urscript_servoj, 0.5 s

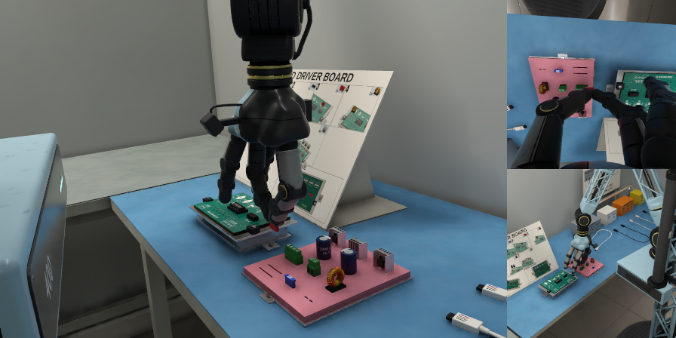R joints -3 27 31 136 -29 22 -40, 439 239 875, -1 5 -100, -14 99 5, 0, tips 0 -11 175, 30 98 175, 0 9 178, -30 97 176. Torso joints 488. Camera 210 -304 1098, 34 90 -27, 93 -37 -7
servoj([-0.0556, 0.4745, 0.5369, 2.3653, -0.5046, 0.3911, -0.6950])
rq_move(255)
set_thumb([0.000, -0.011, 0.175])
set_index([0.030, 0.098, 0.175])
set_middle([0.000, 0.009, 0.178])
set_ring([-0.030, 0.097, 0.176])
set_torso([0.488])

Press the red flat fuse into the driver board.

servoj([-0.2612, 0.5556, 0.5174, 2.2060, -0.4941, 0.4607, -0.5525])
set_thumb([0.000, 0.007, 0.166])
set_index([0.030, 0.095, 0.176])
set_middle([0.000, -0.021, 0.160])
set_ring([-0.030, 0.095, 0.176])
